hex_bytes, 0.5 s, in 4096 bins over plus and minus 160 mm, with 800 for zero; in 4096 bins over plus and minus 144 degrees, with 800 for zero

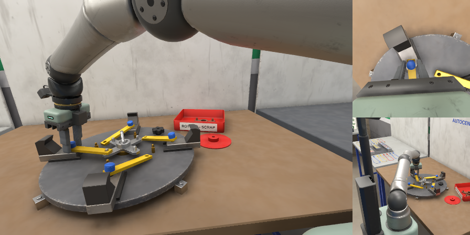R -319 218 464, -16 99 4, 24 0 97, 30. Camera 287, -1 30 95, 100 5 0

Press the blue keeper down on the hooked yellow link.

8AB80366E800800800BA7
